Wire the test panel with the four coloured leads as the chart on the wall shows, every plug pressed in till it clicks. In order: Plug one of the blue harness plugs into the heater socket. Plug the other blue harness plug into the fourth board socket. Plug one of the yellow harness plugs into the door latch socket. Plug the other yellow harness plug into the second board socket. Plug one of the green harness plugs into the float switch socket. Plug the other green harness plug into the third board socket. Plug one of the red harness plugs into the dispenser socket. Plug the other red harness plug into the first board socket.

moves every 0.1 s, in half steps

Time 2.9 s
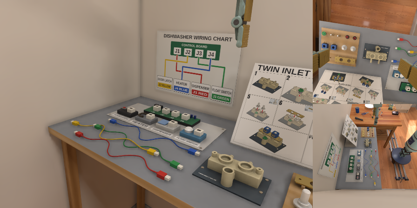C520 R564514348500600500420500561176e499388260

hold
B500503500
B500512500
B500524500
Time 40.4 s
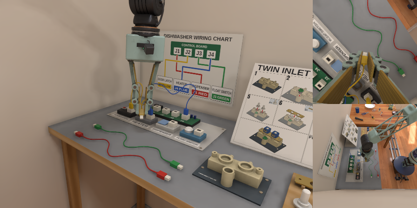C520 R492572433495600501400495494015e451425343

R477482584552524509500
R484488588550526506500
R500492592548528500500
R515496594546532497500
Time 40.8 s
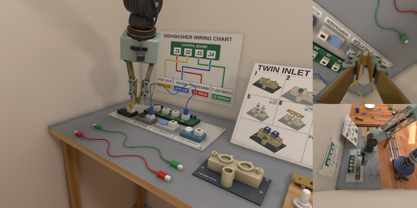C520 R489569451495594534401491510015e450419338

R534502589542536492500
R549504579538538487500
R565506563533540482500
R576508549530542480500
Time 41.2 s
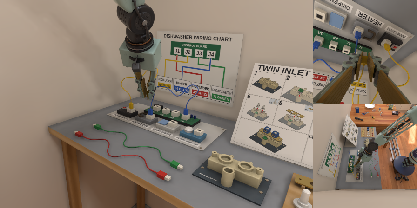C520 R498570468512583555406492533015e449422341

R580514533524544479500
R574526520515544479500
R548536514509534480500
R520544502502526485500
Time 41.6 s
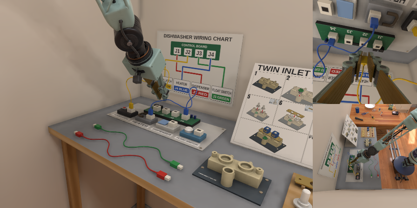C520 R512574472536573558417497556015e447429347

R506536506502514489500
R500526500
R498514499
hold
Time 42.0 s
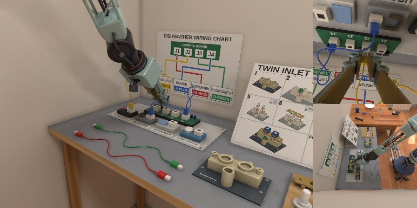C520 R513580473543571556421500561015e445433351

hold
hold
R500506500499502502500
R500514500
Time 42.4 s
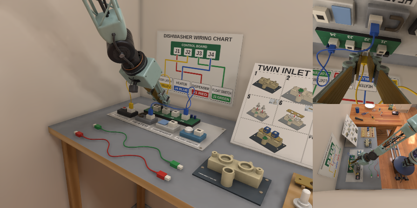C520 R513580473543571555421500562015e445434352

R500516500
R500514500
R498514499
R500518500
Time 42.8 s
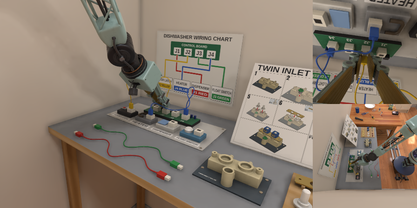C520 R513583473543571556421500562015e445436353

R499522497
R498524499
R498526499
R501530498
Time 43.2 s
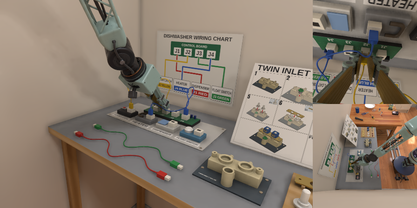C520 R512585473544570556422500562015e445437354

R501528498
hold
hold
R499512497
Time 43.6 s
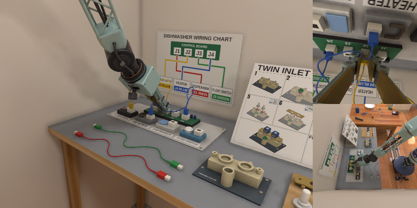C520 R513586473544570556422500562015e445438354

R499504497496500502515
hold
R500502500
hold
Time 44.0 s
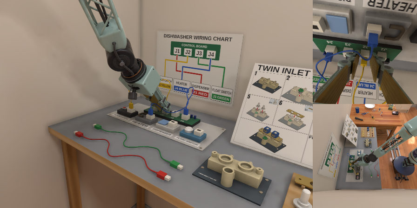C520 R512586473544571555422500562031e445438354

R499496497
R488482484
R478462471500496500500
R466436455495482501500
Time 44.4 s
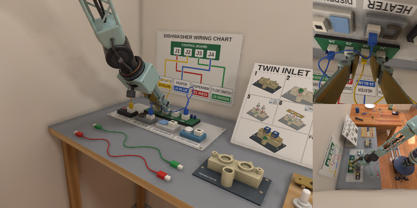C520 R510582470543571556421500561031e444433352

R464426442485466503500
R466424434479460504500
R468432435479460504500
R477448431477462503500
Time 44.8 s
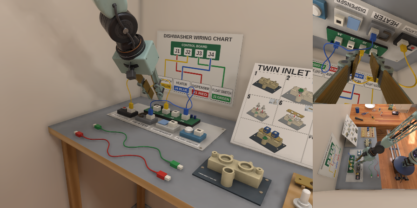C520 R503567458529577556408506539031e444415337

R487460423476466502500
R497472417474468501500
R508484410468466500500
R518492402463466497500
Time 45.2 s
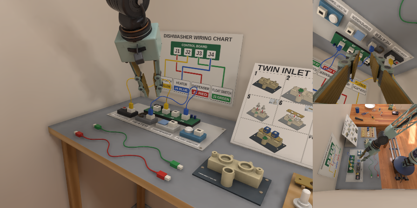C520 R501560441518586548402512514031e446405326

R524504403457466494500
R525506406456468493500
R525508408455470490500
R522508414454472487500
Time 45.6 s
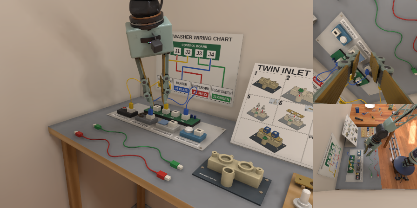C520 R506561421514595526403518486031e449403322

R519506419452474486500
R517508422452476484500
R518510425452476484500
R516512428453476482500
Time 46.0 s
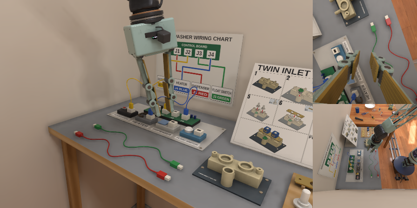C520 R510562405521598500410520462031e447405325

R517522436451478481500
R513530443451480481500
R513544454449480480500
R515554462449478480500
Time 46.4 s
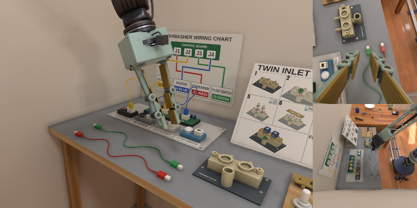C520 R513568392534590475420514442031e445413334

R511564477452478479500
R509566484455478478500
R507560492459480479500
R505554496466482483500
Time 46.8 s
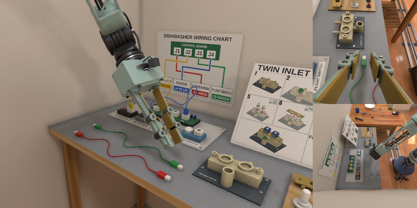C520 R516581388550574456431503428031e443432351

R505538496479490488500
R502526497
R502514497
hold
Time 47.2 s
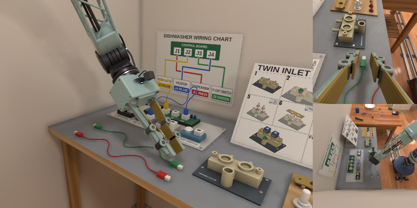C520 R517586388556567451434500425031e442440357

R500502500500498500500
hold
hold
R503514499
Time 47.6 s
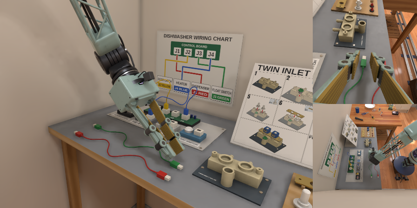C520 R517587388556567452435500424031e442440357

R505528496
R505534496
R501524498
R499512502500498500500
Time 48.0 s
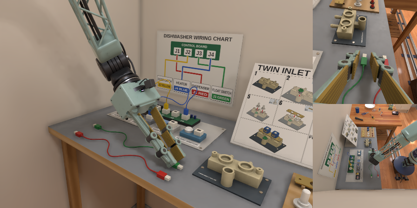C520 R517592387556567451435500424031e443444359

hold
hold
R500500500500500500469
hold
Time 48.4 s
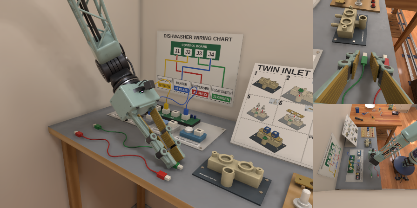C520 R517593387557567452435500424031e443444359

R500500500
hold
hold
hold
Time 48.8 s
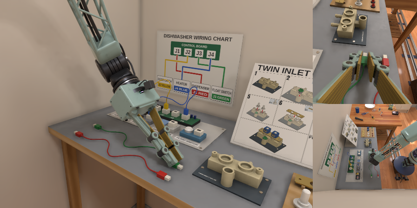C520 R517593387557567452435500424015e443444359

hold
hold
R501478498506504501500
R501458498514508504500
R504450500530514508500
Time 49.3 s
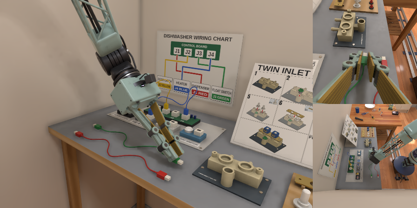C520 R517587387555570455433505426015e443440356

R510458503540520511500
R515464506543524513500
R515466513546526513500
R519474518546526513500
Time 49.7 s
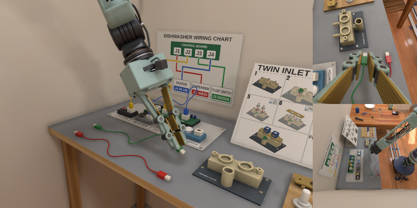C520 R520580389543585470420520443015e448424343

R522478522546526513500
R524486526545526510500
R522488526545528510500
R522492529545528510500
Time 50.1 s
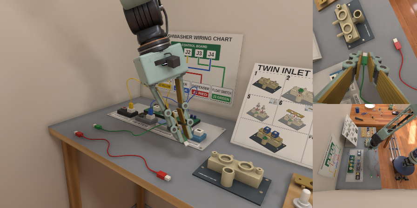C520 R525577395533594490410529468015e453415332

R522494529545528510500
R523496532545528510500
R521496531543530509500
R523498532543530509500
